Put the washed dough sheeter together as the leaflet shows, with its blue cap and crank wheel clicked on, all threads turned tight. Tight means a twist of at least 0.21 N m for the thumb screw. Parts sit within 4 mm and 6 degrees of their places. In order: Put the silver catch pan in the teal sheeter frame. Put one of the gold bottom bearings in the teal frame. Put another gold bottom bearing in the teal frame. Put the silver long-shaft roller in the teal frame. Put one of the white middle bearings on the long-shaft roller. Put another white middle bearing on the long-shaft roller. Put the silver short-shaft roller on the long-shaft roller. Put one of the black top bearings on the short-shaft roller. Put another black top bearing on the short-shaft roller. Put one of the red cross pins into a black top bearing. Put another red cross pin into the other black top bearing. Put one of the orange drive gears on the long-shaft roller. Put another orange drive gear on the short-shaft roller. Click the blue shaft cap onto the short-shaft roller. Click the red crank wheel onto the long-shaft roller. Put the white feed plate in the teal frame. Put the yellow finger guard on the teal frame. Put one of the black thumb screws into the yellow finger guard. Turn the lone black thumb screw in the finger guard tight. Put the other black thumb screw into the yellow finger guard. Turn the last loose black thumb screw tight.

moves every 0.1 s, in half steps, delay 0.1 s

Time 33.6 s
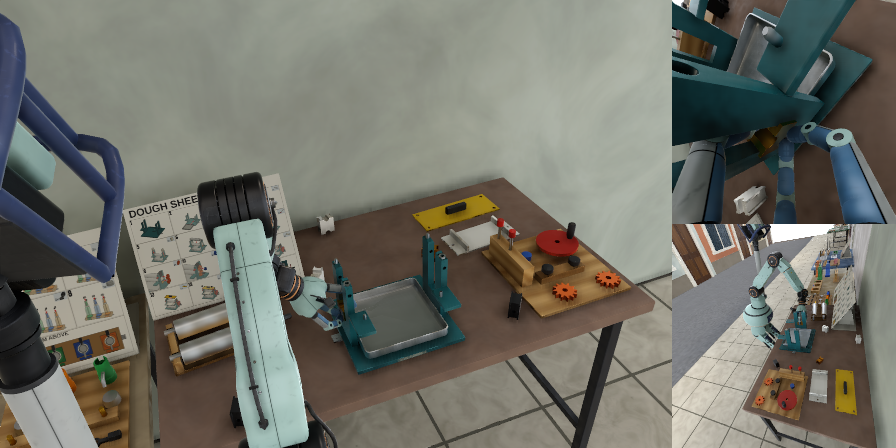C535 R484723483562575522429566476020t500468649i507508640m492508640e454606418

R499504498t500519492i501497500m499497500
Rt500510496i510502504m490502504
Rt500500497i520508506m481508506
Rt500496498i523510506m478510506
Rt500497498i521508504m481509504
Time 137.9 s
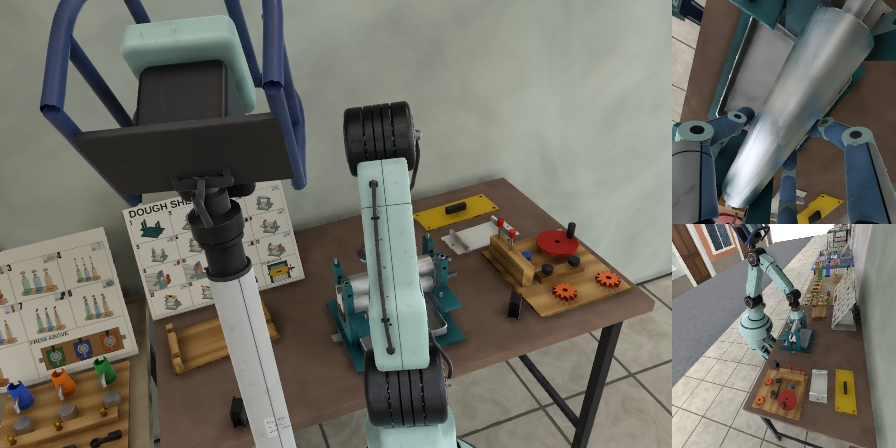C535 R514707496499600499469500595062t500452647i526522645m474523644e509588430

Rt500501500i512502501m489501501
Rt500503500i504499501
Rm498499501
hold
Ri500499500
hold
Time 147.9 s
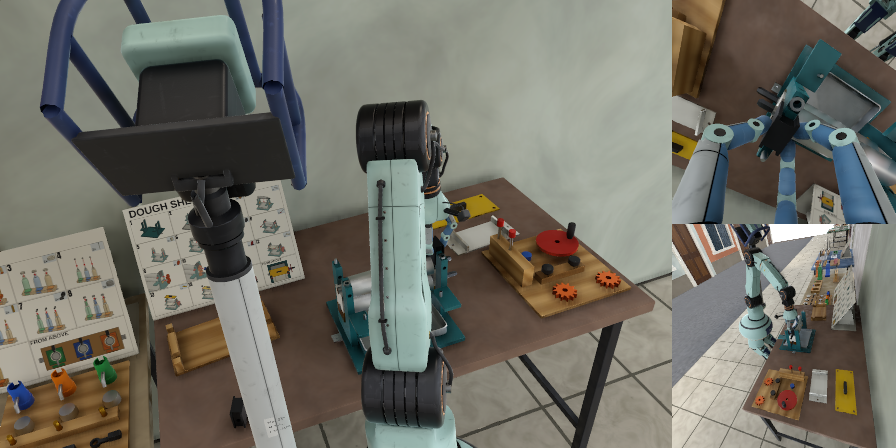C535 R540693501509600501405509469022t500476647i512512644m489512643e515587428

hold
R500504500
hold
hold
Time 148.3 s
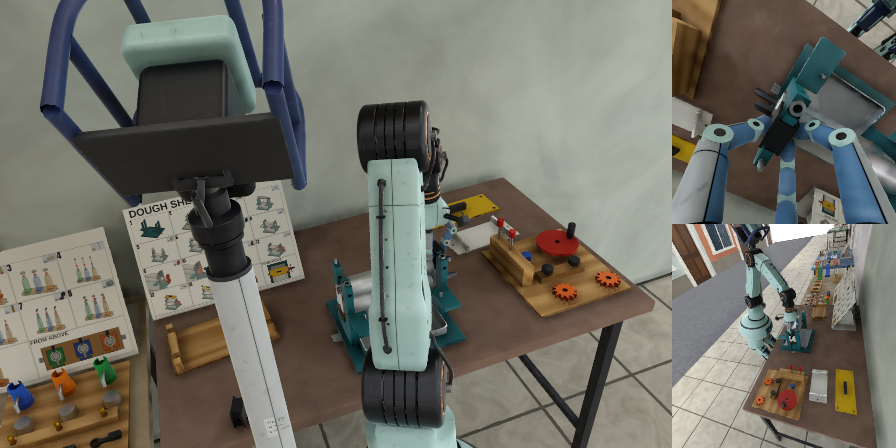C535 R540696501509600501405509469023t500475647i511512644m489512643e515587429

Rt500511496i495493497m505493497
Rt500504499i498498499m502498499
Rt500499500i501501500m499501500
Rt500497500i503502500m497501500
Rt500495499i505502500m495502500
Rt500492499i513504502m486504502
Rt500495500m487503503
Rt500498500i509502502m490502502
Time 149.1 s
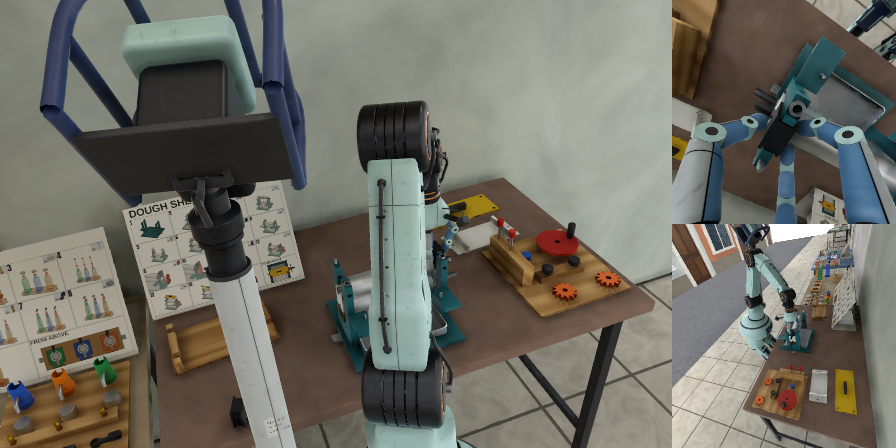C535 R540696501509600501405509469039t500468646i520515645m480515644e515587429

Rt500501500i505500501
Ri503500501m497500501
hold
hold
R500476500t500495500i505502500m495502500
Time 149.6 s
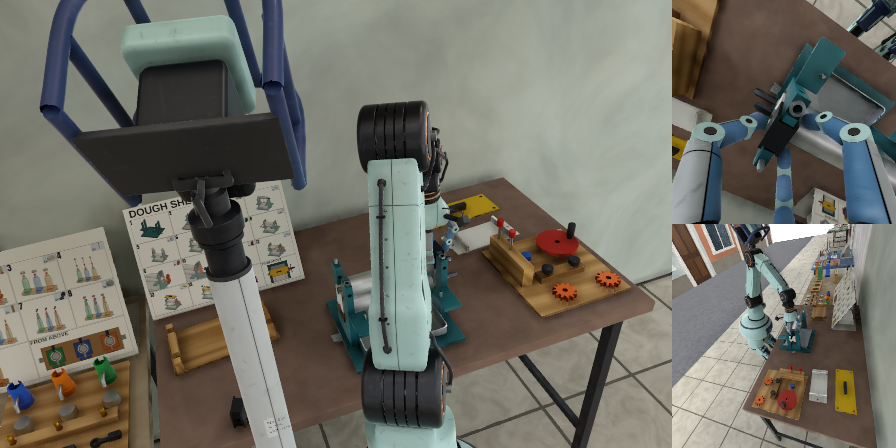C535 R540696501509600501405509469048t500468647i527516646m472516647e515587429

R499452498
R495436486
R491434470
R478454442499502498500
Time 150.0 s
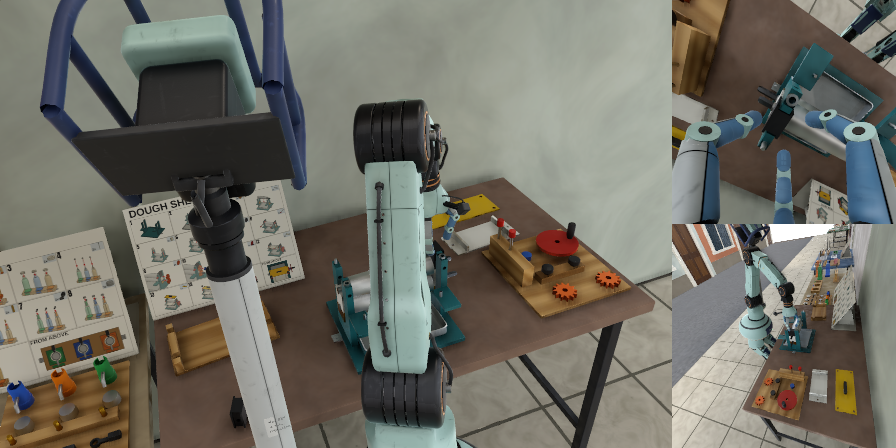C535 R539685499509600502405509469057t500463647i531518646m468518647e514585424

R462480416
R448496407498504501500
R438504409498506501500
R431512417498506501500
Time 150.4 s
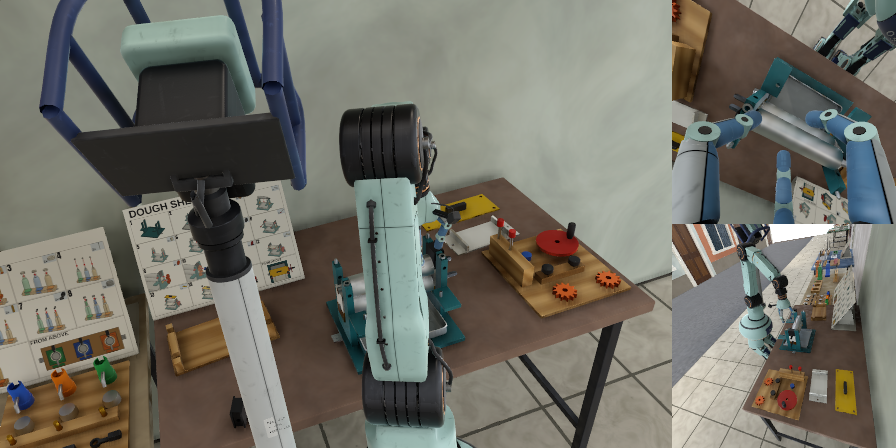C535 R530681482509600501405509472058t500463647i532518646m468518647e510579407

R424516424498506501500
R420520429500506503500
R416524435498508504500
R414528439498508504500
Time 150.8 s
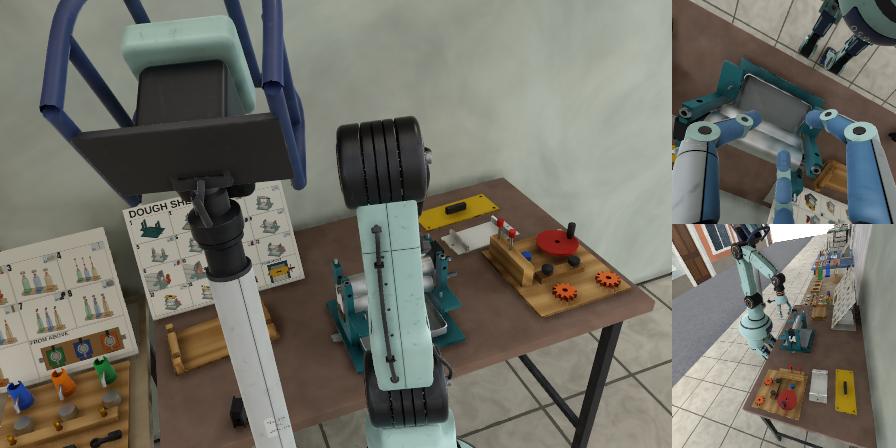C535 R513685465509600501403509476058t500463647i532518646m468518647e508577392

R412530443500508503500
R409530445500508503500
R408530450498508504500
R407532453498508504500
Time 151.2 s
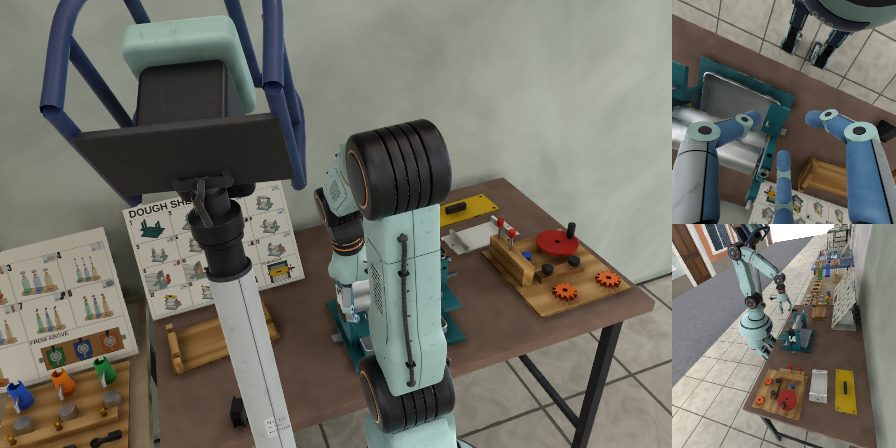C535 R496690455508600501402508482058t500463647i532518646m468518647e512577387

R406536454500508503500
R405536457501506504500
R405536460499506506500
R405538460499508506500
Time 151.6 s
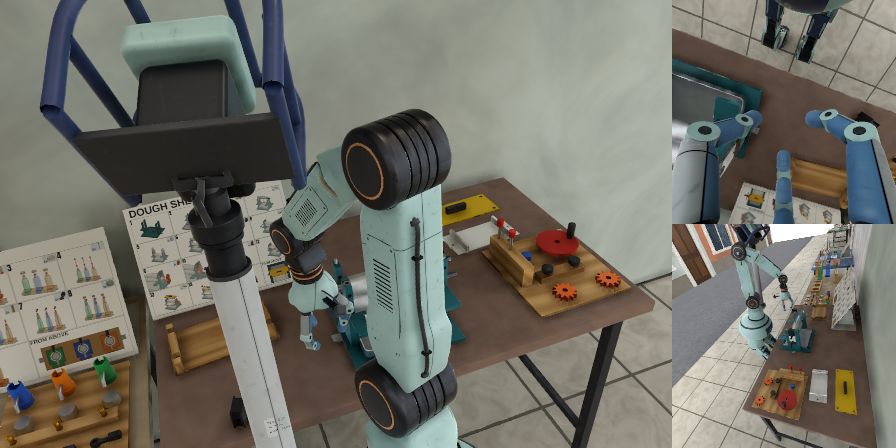C535 R473698444507600501401507487058t500463647i532518646m468518647e513577394

R404540463499508506500
R401540465499508506500
R401540468499508506500
R402540469499506506500
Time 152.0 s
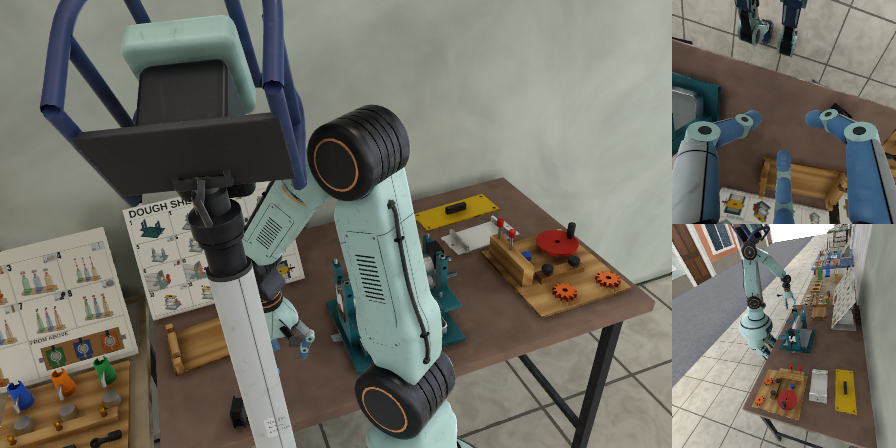C535 R453707436505600501400505494058t500463647i532518646m468518647e502579404

R405540470497506507500
R410538474497506507500
R420534478499506506500
R442526485
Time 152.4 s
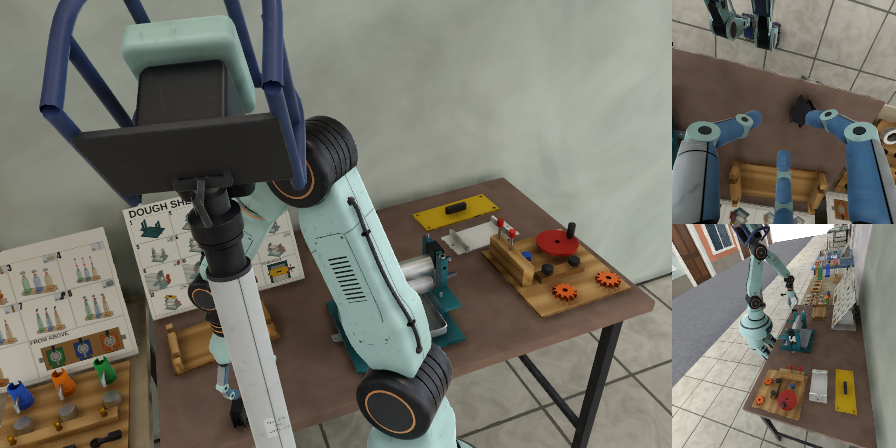C535 R433715430502600500400502498058t500463647i532518646m468518647e485584411

R469516491500502503500
R488506497500502503500
hold
hold
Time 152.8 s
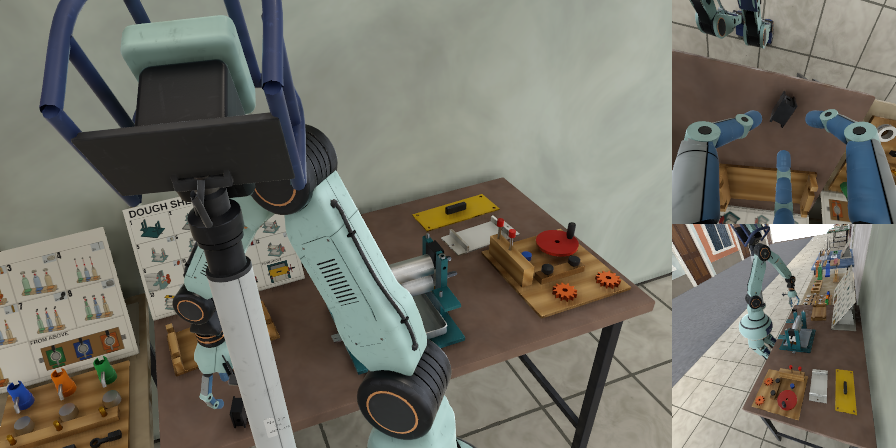C535 R427718428501600500400501500058t500463647i532518646m468518647e478587412

hold
hold
R496520501
R491540501
R491546501
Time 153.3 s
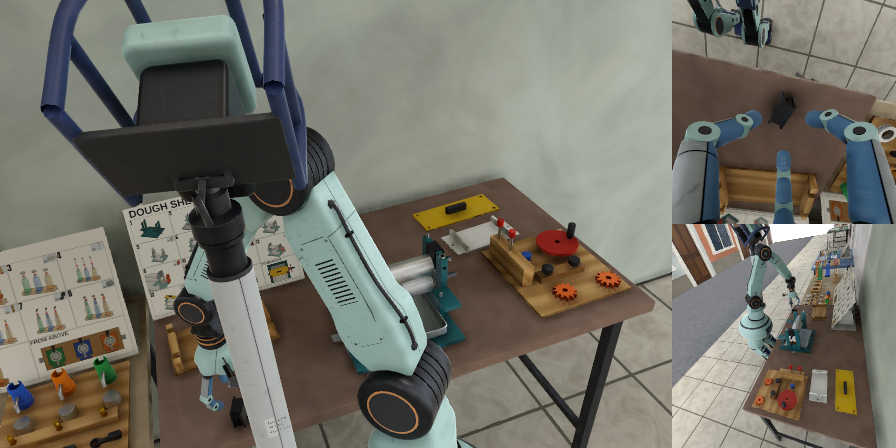C535 R426721428500600500400500500058t500463647i532518646m468518647e477588413

R494542502
R498538501
R500536500
R502530499
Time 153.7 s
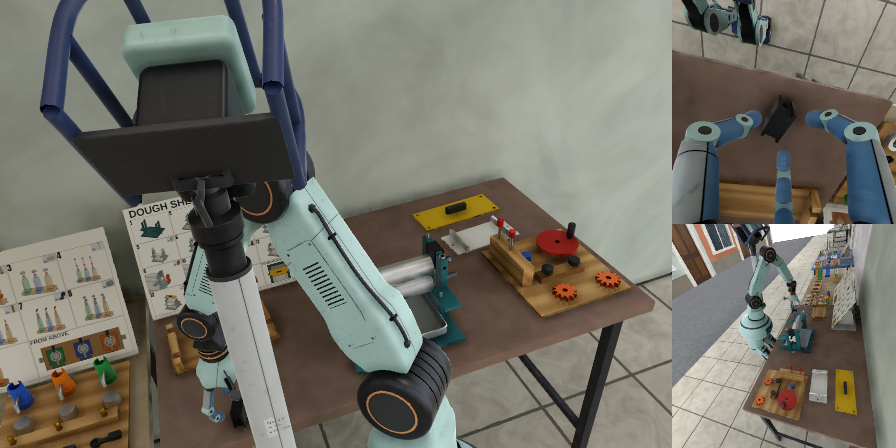C535 R425729428500600500400500500058t500463647i532518646m468518647e470593416

R500520500
R500508500
R500502500
hold
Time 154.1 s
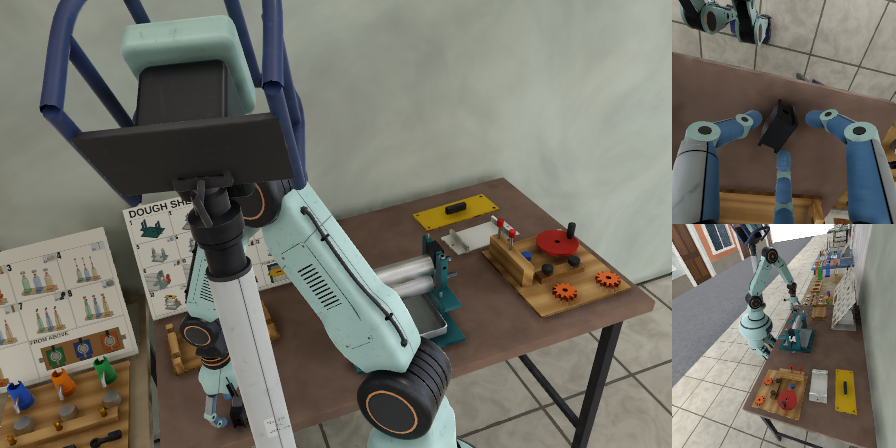C535 R425733428500600500400500500058t500463647i532518646m468518647e466595417

hold
Rt500512500i490494500m510494500
hold
Rt500512500i490494500m511494500
Rt500503500i498499500m502499500
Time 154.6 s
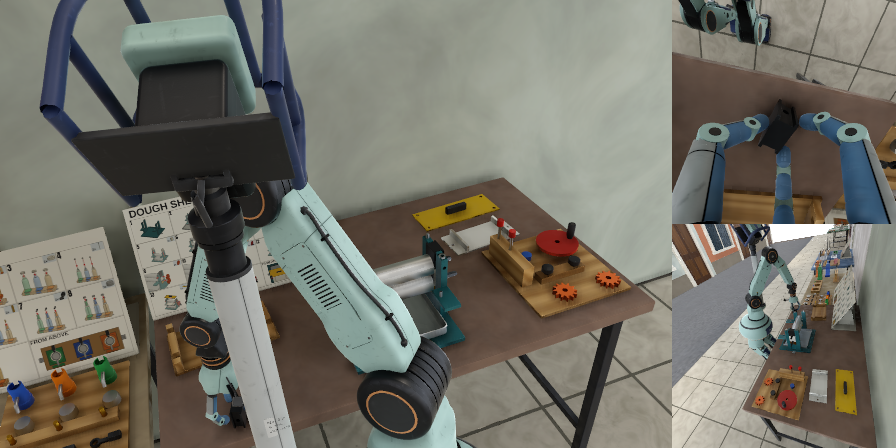C535 R425733428500600500400500500038t500473647i524514647m476513647e466595417

Rt500504498i495497498m505497498
Rt500509496i489493495m510493495
Rt500513494i485490492m515491492
Ri489491494m512492494
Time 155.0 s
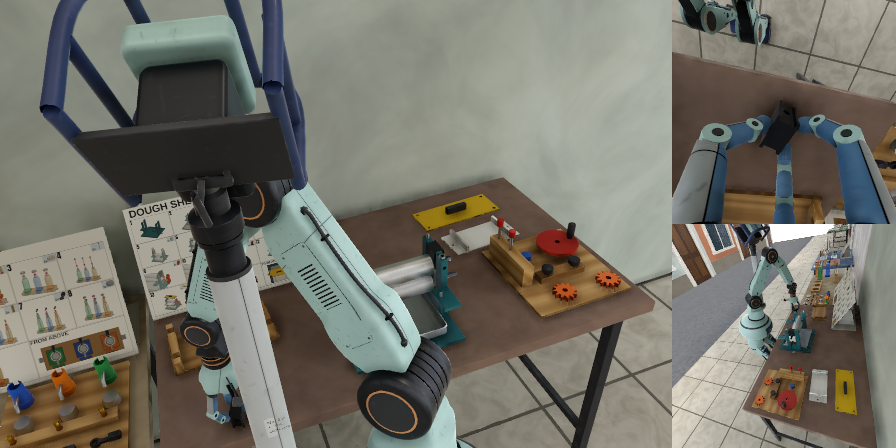C535 R425733428500600500400500500030t500475646i518512645m482512645e466595417

Rt500515494i492491496m509491495
Rt500514495i491492496m509492496
Ri491492495
R500500500500502500500
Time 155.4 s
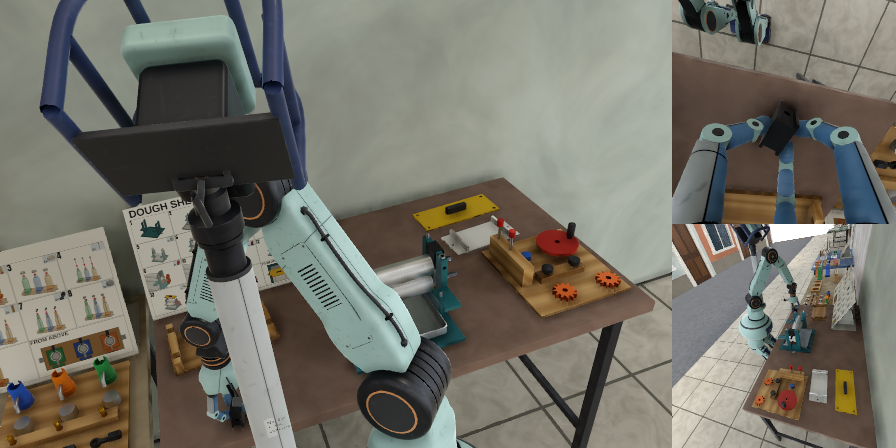C535 R425733428500600500400500500024t500476646i514512644m487512644e466595417

hold
hold
R500478500
R501454502
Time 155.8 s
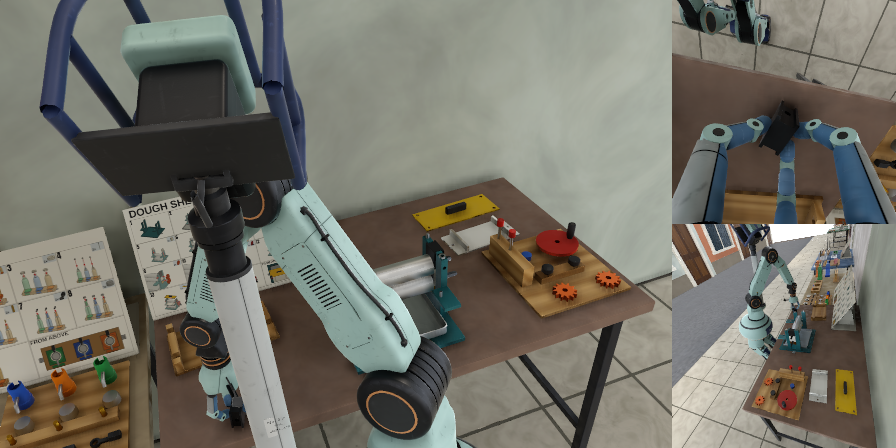C535 R425733428500600500400500501023t500476646i512512643m488512643e466595417

R513434511500498500500
R525424524500496500500
R540426538499494498500
R551432547500494497500
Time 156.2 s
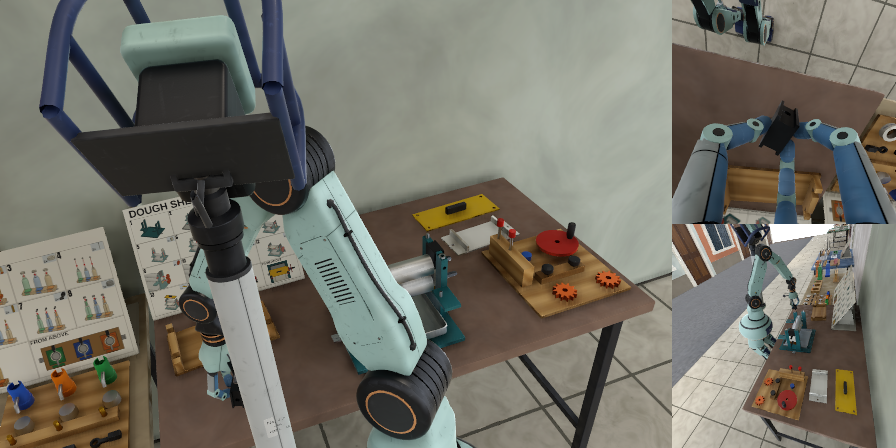C535 R427720431500600500400500499023t500476646i512512643m488512643e477588414

R557436552500492497500
R560442556500492497500
R561444557500492497500i495492497m505491496
R561446557500492497500
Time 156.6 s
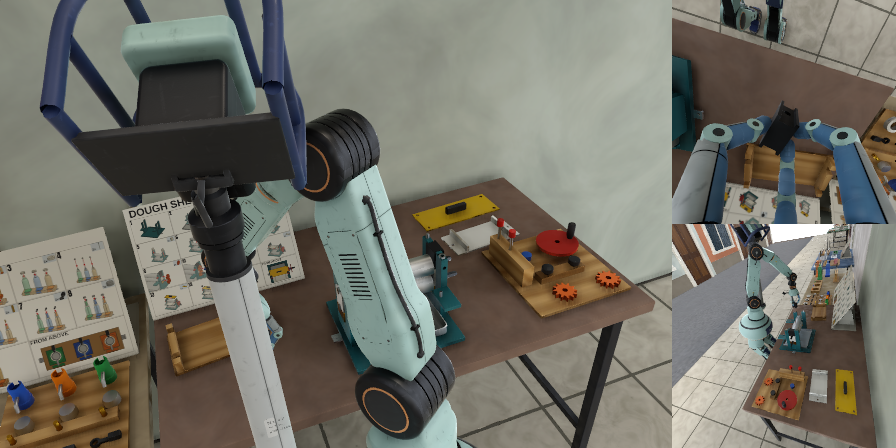C535 R441704444501600500400501493023t500476646i512512643m488512643e492582410

R562448559500490497500
R563448561500490497500
R563448563500490497500
R564450562499490498500
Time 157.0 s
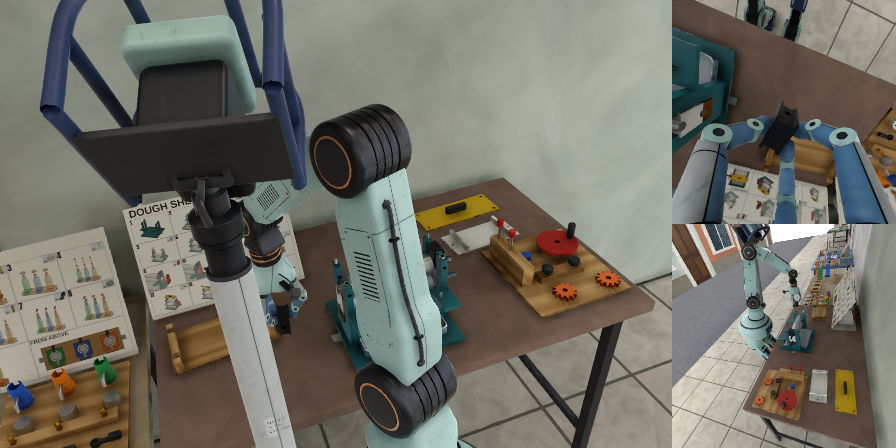C535 R455693456502600500401502486023t500476646i512512643m488512643e502579406

R564454562500490500500
R567456565500490500500
R567458565500488500500
R567464565502488499500
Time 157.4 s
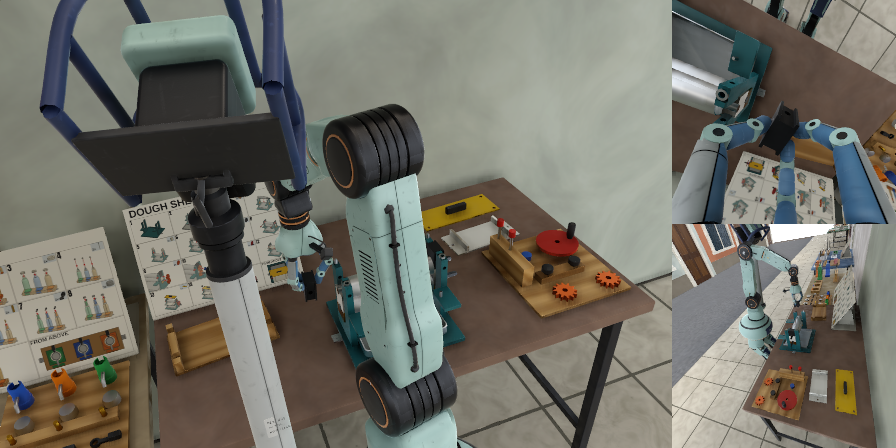C535 R470682470501600499402500478023t500476646i512512643m488512643e506578403

R563480561503488500500
R553498550503490500500
R536504536502494499500
R520502520502496499500
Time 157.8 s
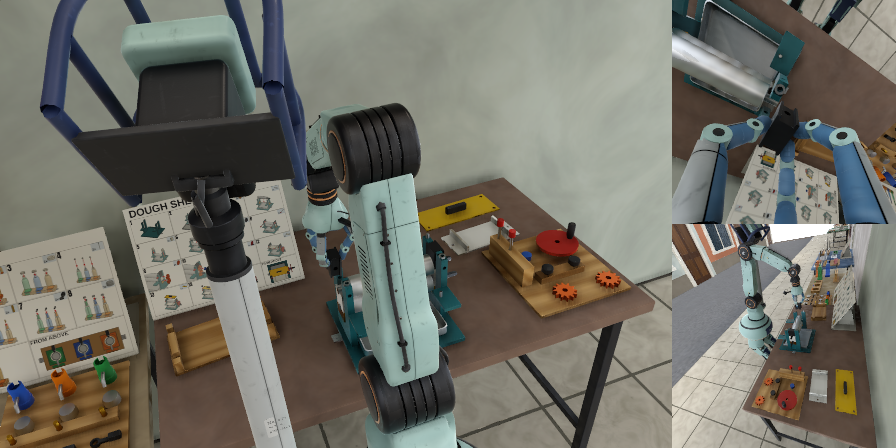C535 R482679481499600500405499470023t500476646i512512643m488512643e506579406

R509500509
hold
hold
hold
hold
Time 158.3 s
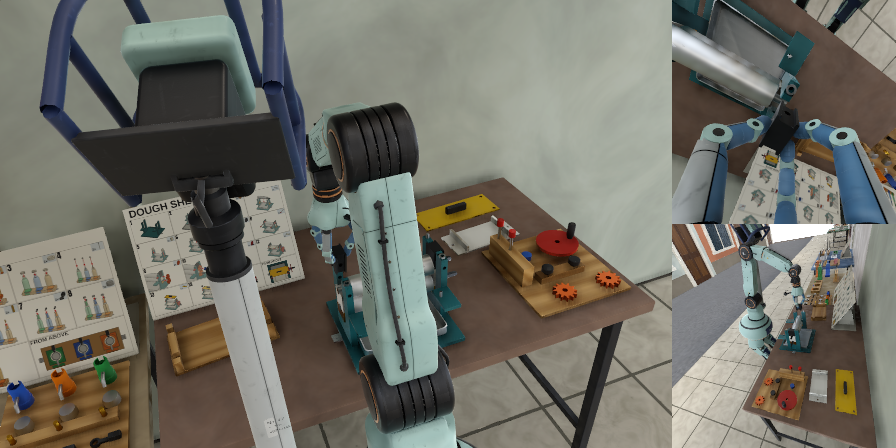C535 R484679483500600500405500469023t500476646i512512643m488512643e506579407

hold
Ri495491496m505490496
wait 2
R502506499500500490500
R503512500503500483500
R501514502502500489500
R502516499
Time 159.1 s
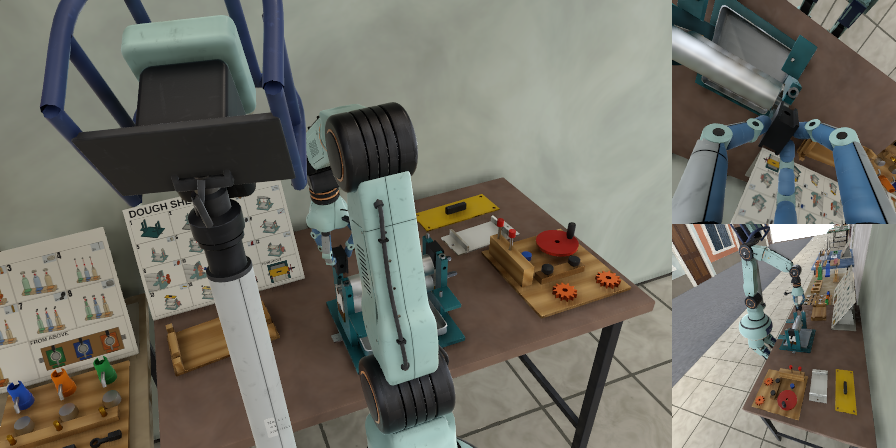C535 R485680483506600501405506469023t500475647i512511643m488511643e505580408

R502518499
R500518500
R500516500
R499518498
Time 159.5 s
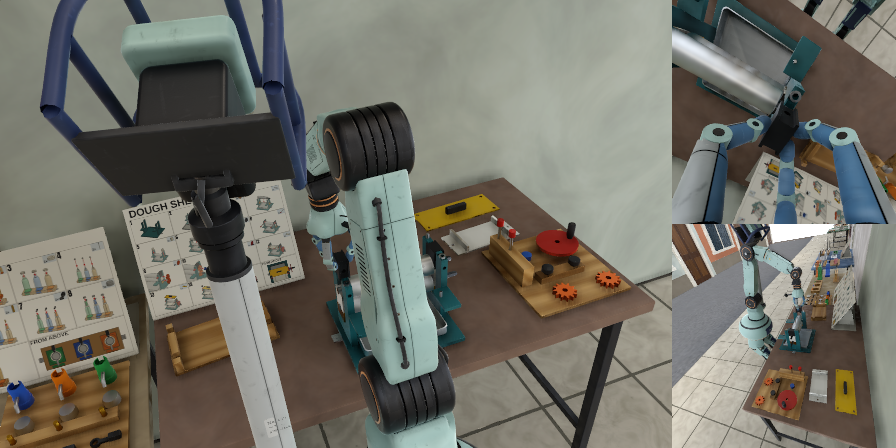C535 R485684483508600501405508469023t500475647i512511643m488511643e505580410

R499526498i494492496m506492496
R500532500
R500532500
R500530500
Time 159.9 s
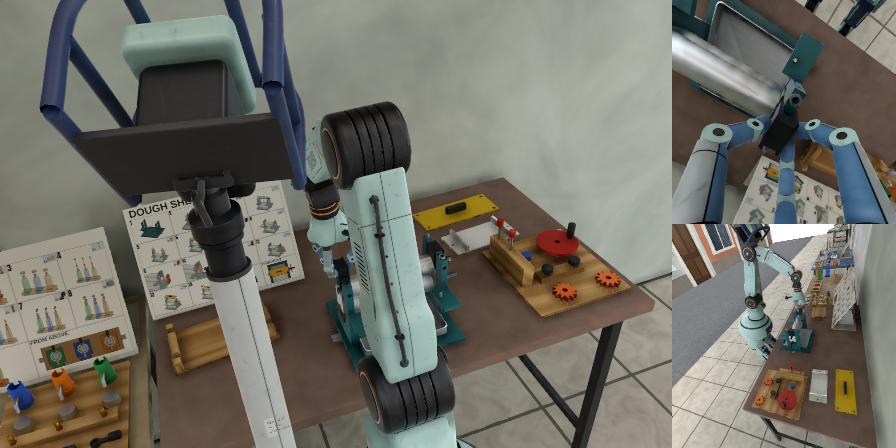C535 R485690483508600501405508469022t500475647i512511643m488511643e504581413

R502526499
R502520499
R500510500
hold
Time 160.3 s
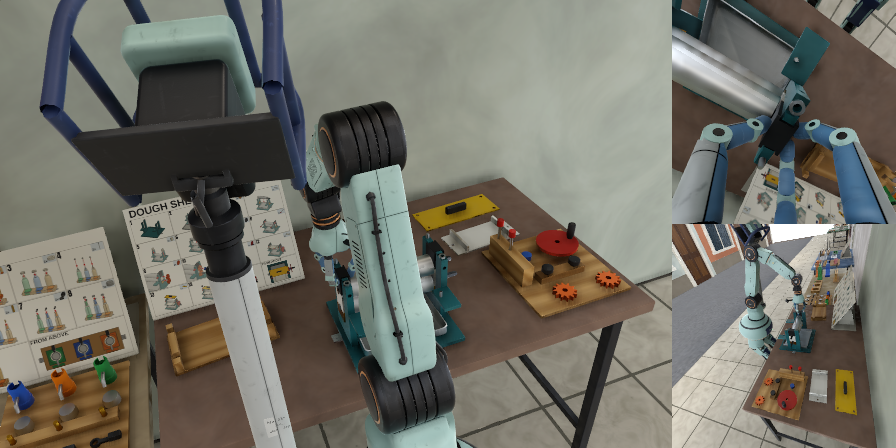C535 R485695483508600501405508469022t500475646i512511643m488511643e503582416

hold
R500502500t500512495i496494497m504494497
Rt500504498i503498500m497498500
Rt500496500i512503503m488503503
Rt500493500i515505503m485505503
Rt500493500i515504503m484505503
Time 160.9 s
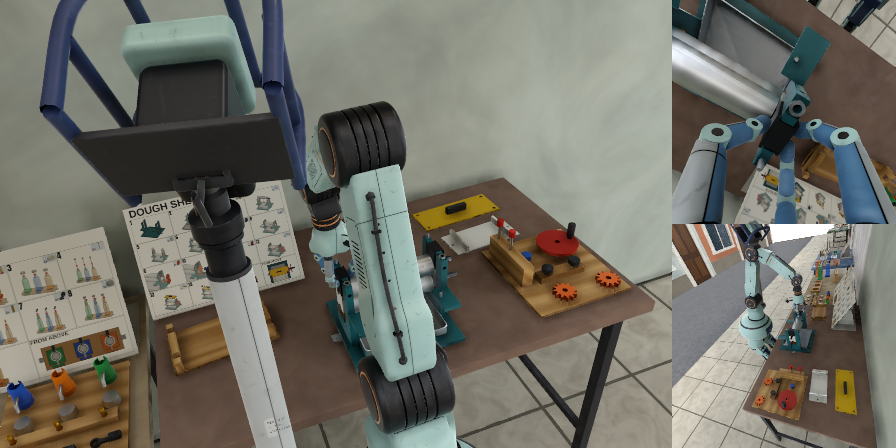C535 R485696483508600501405508469025t500475646i513512643m487512643e503582416

Rm491503501
Rt500499500i503501500m497500500
hold
Ri499500500
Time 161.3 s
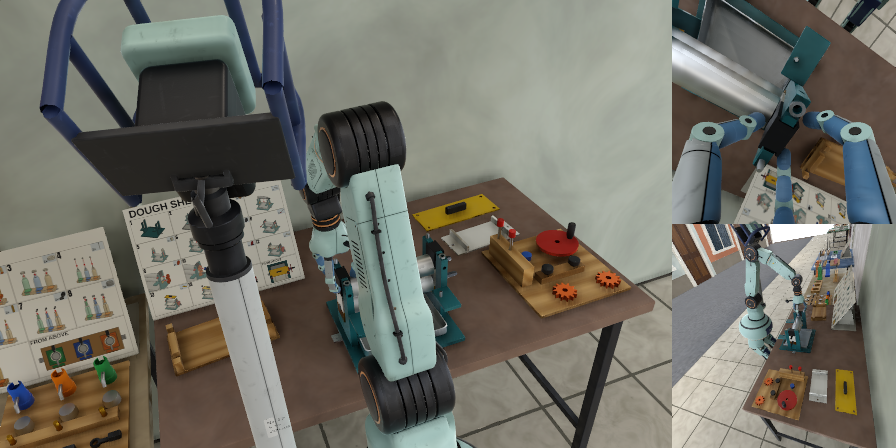C535 R485696483508600501405508469049t500468646i528516647m472516646e503582416

Rm501500500
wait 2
R500478500
R500452500
R507432503500502500500
R518424512500504500500
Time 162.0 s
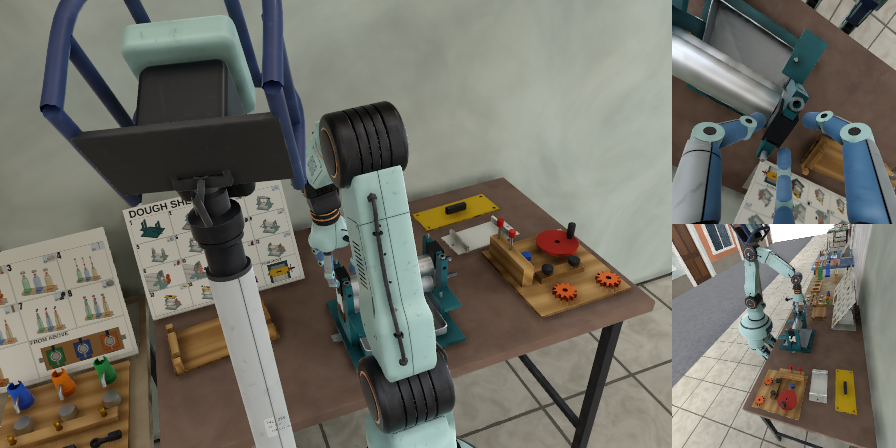C535 R485691483508600501405508469049t500468646i528516647m472516646e503581413

R548440529501508502500
R575466547501512502500
R587484553501514502500
R590492554502514503500
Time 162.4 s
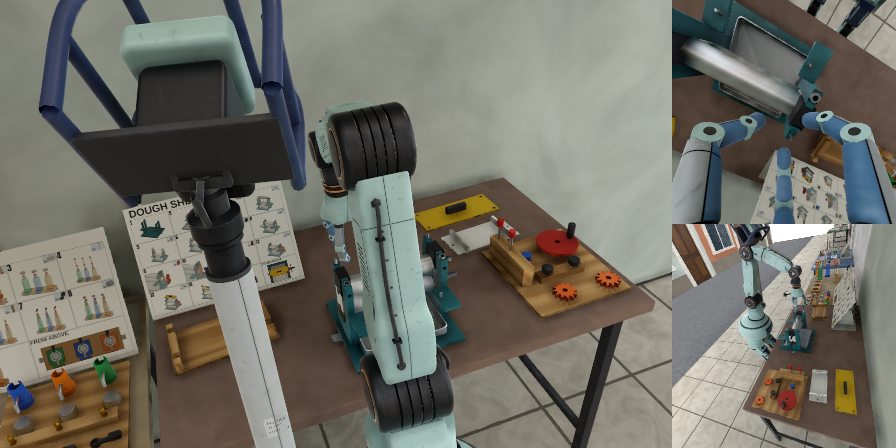C535 R495678489507600502403507475048t500468646i528516647m472516646e506580410

R592494552502512503500
R593498554504514502500
R594502556504514502500
R593502554504512502500
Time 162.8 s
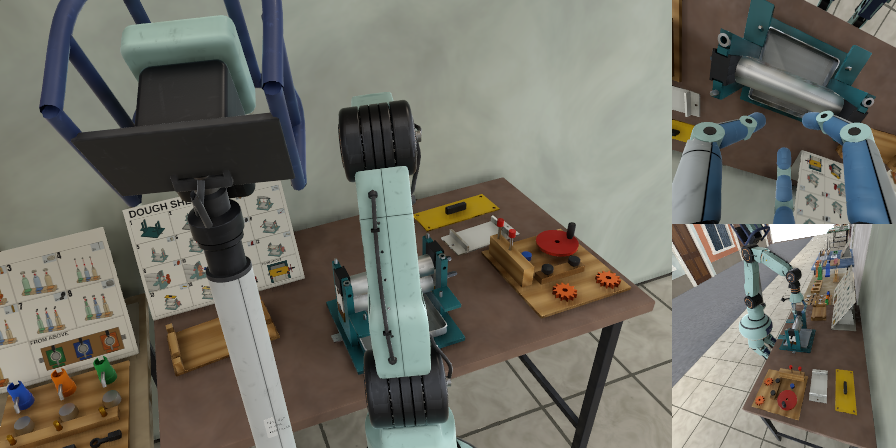C535 R512676499504600502401504483048t500468646i528516647m472516646e509582418

R590504554506512501500
R590506554506514501500
R592508552506514501500
R592510552507512500500
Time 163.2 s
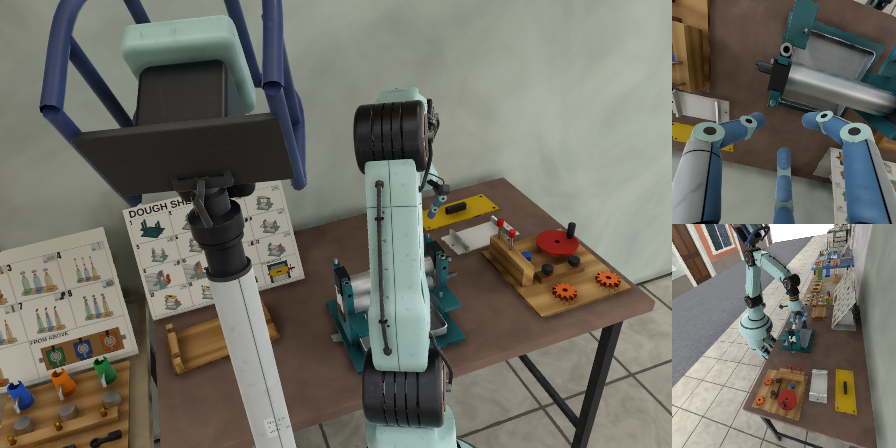C535 R532677511502600505400502493048t500468646i528516647m472516646e515587429

R590512554508512501500
R590514554507514503500
R590518554507512500500
R590522554507512500500
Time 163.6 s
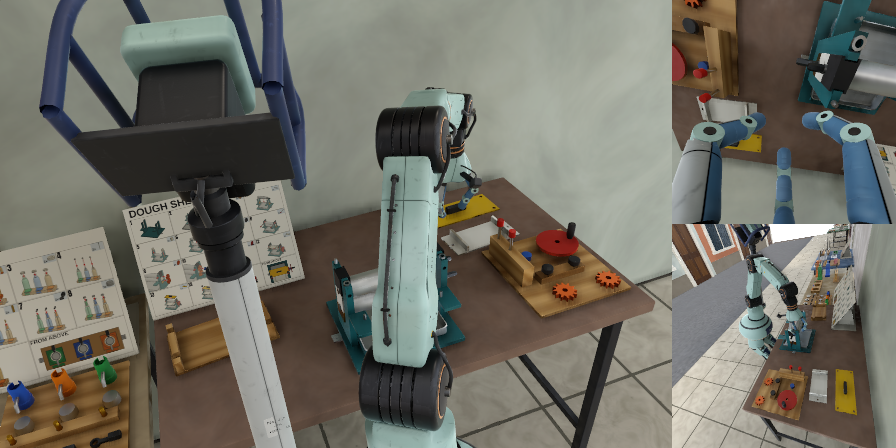C535 R555679524500600509400500505048t500468646i528516647m472516646e524595440

R589524552507512500500
R588528550508512501500
R586536551510512500500
R582544549509510499500
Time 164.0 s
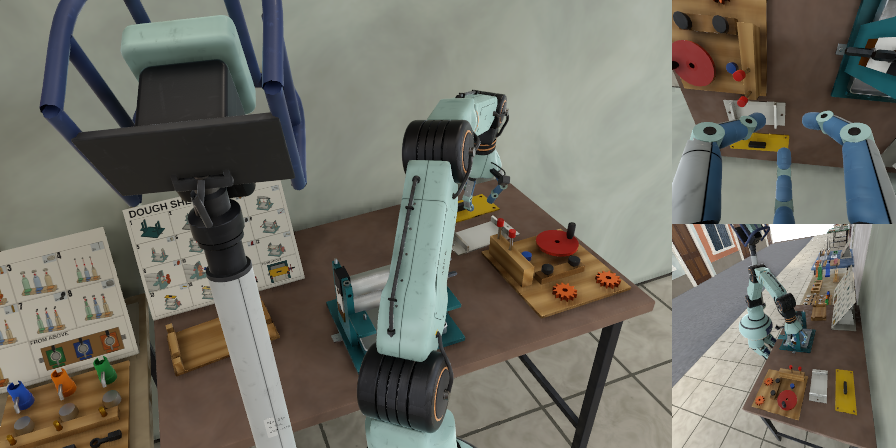C535 R574684535500599514401499513048t500468646i528516647m472516646e535606450

R564554538506508498500
R544558527504506499500
R527546517504504499500
R514526510
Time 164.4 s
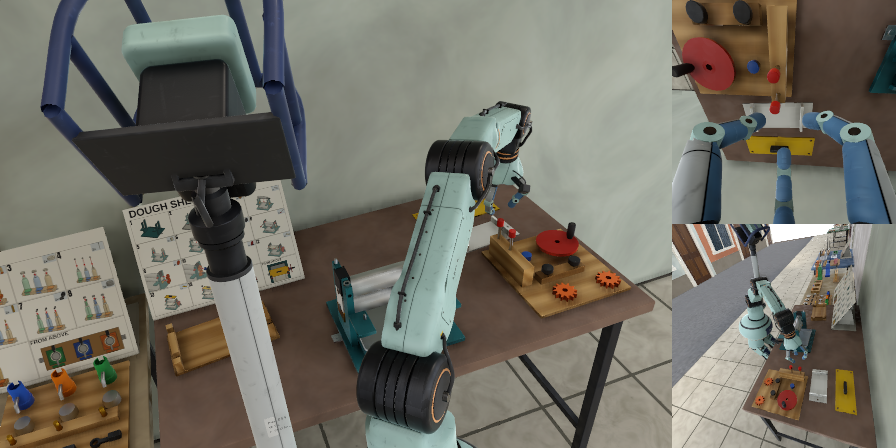C535 R589695544501598517402498519048t500468646i528516647m472516646e545620458

R505510504
hold
hold
hold
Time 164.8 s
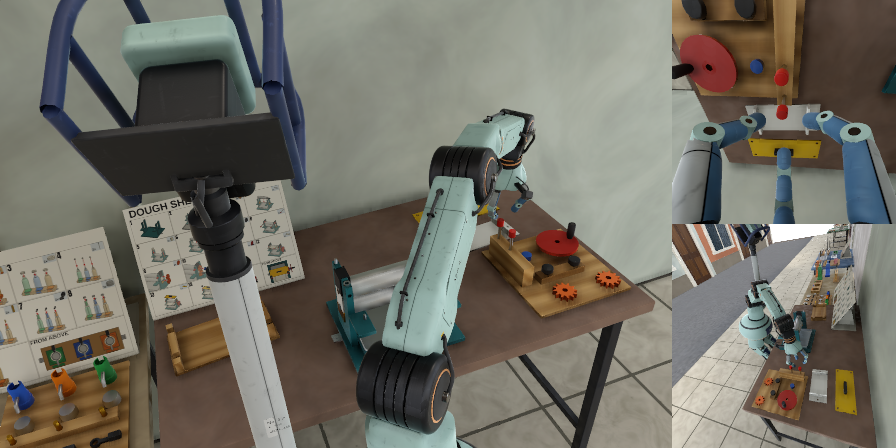C535 R591699545502598519402498520048t500468646i528516647m472516646e546623459

hold
R504518502t500504500i496497500m504498500
R508536504
R506540505t500504500i496497500m504498500
R502530503i497499499
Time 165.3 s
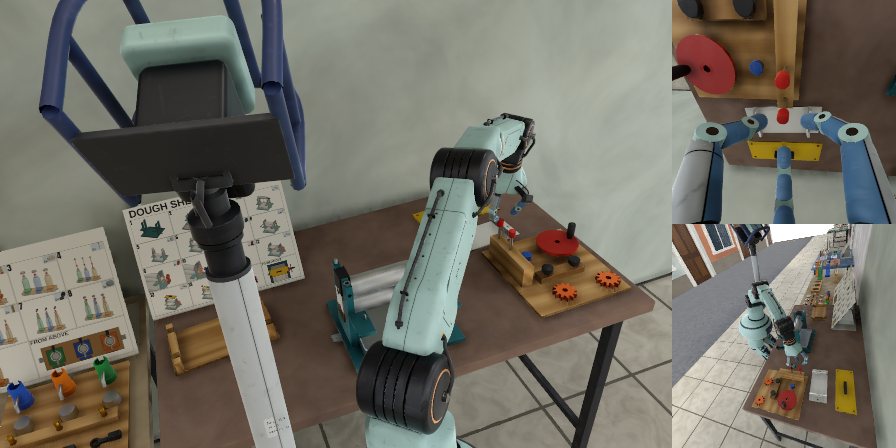C535 R592703545502598519402498520042t500471646i525514647m475515646e547625460

R500524503t500506498i492496497m507496497
R501522504t500502499i497498499m502498499
R501522504t500506498i492495497m507495497
R501518504t500500501i500500501m500500501
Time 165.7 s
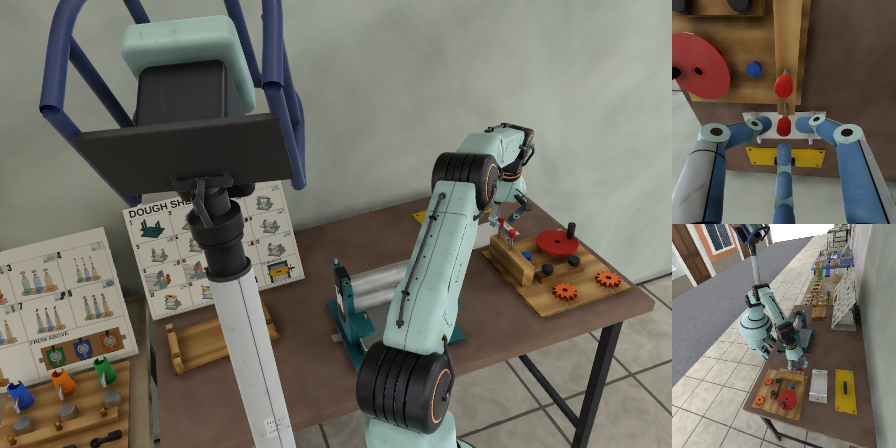C535 R592709546502598519402498520031t500476645i519511645m480512645e548628461

R500510503t500504499i494497498m506497498
R500504500t500496501i506503502m496503502
Rt500497501
R500500500
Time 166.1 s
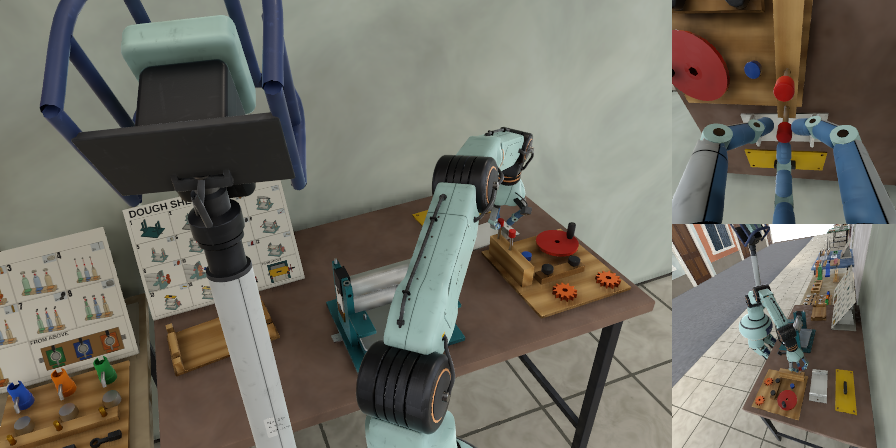C535 R592711547502598519402498520025t500478645i516509644m483510644e548629462

Rt500503501i498499501m502499501
hold
Rt500504500
Rt500505500i496498500m504497500
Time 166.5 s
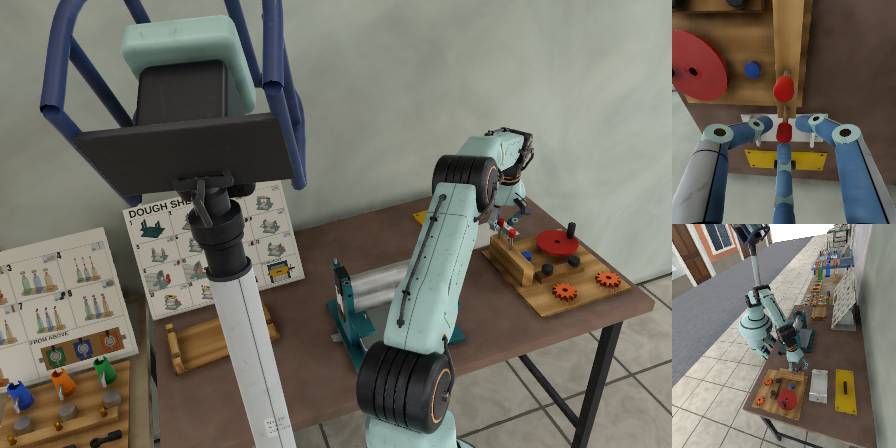C535 R592711547502598519402498520029t500477647i520511647m480512646e548629462

Rt500505500i496498500m504497500
Rt500505500i496498500m504497500
Rt500505500i496498500m504498500
Rt500505500i496498500m504498500
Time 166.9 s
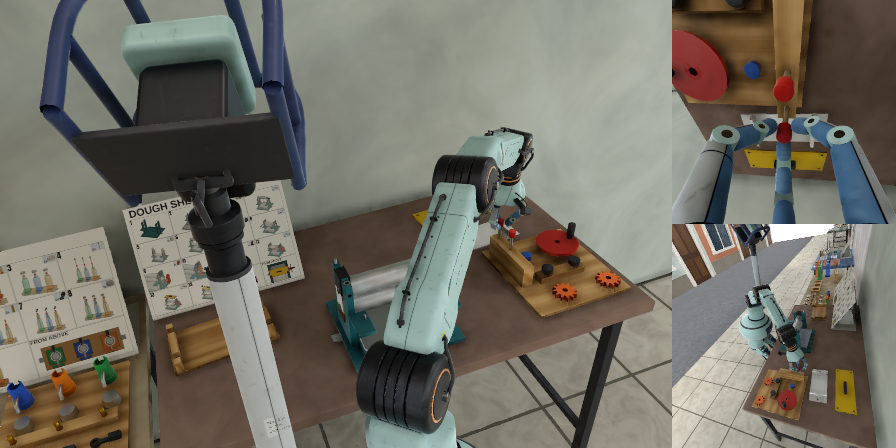C535 R592711547502598519402498520019t500483646i515509647m485509647e548629462

Rt500503500i495497500m505498500
Rt500511494i485491491m515491491
Rt500522485i472483477m529483477
Rt500531477i463479464m537479464
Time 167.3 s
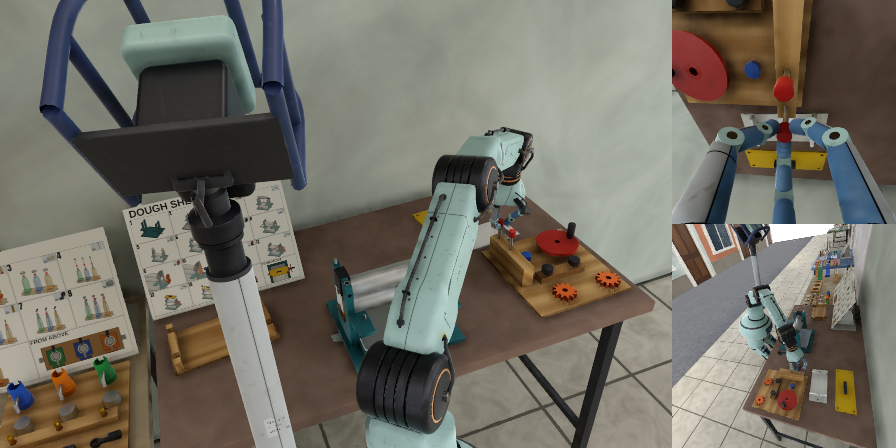C535 R592711547502598519402498520013t500486647i513507647m487507647e548629462

Rt500530479i464480466m536480466
hold
Ri465479467
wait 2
R500484500
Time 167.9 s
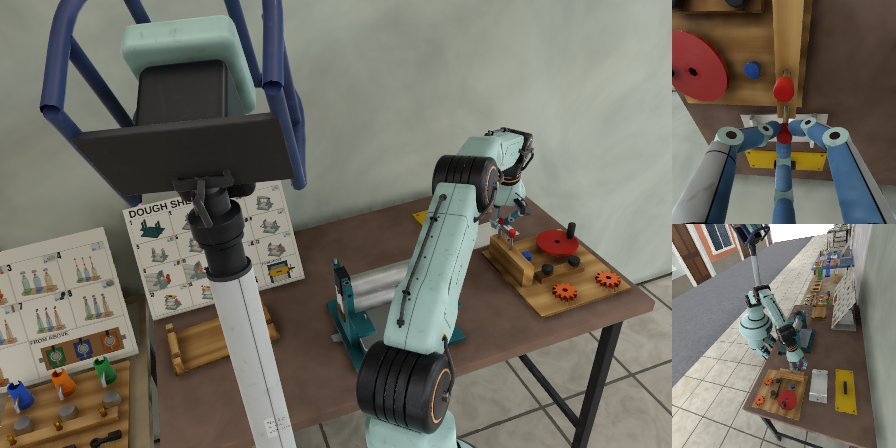C535 R592711547502598519402498520011t500488645i512507646m488506646e548629462

R500466500
R500444500
R500426500
R497412492500502500500
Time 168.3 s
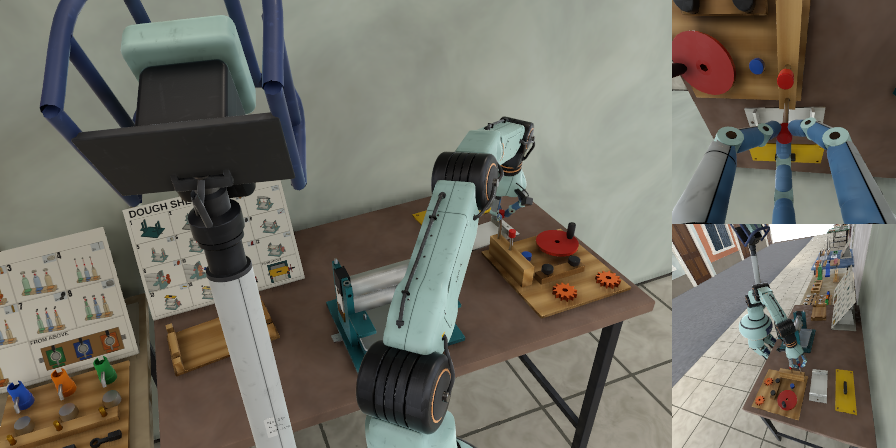C535 R592702547502598519402498520011t500488645i512507646m488506646e548627461

R492408481500504503500
R483408463497508507500
R478412449494512509500
R474420440490518514500
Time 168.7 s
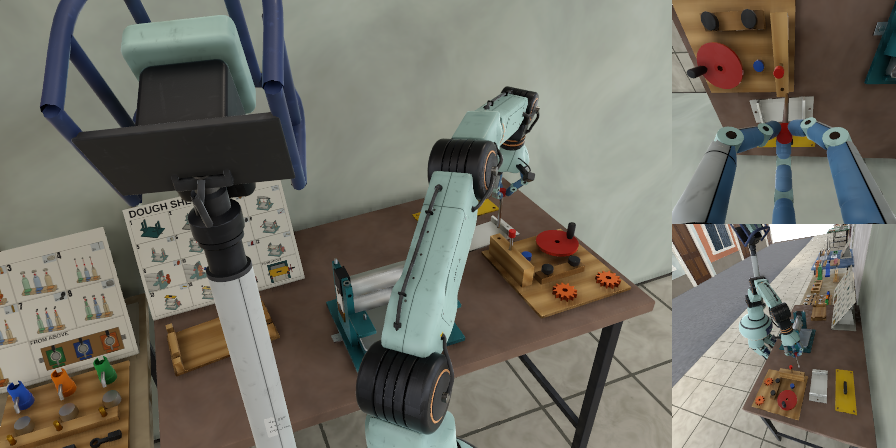C535 R589682541500598518403496525010t500488645i512507646m488506646e546618456

R475432437490524520500
R476446439487528524500
R476460443486528522500
R480470448486528522500
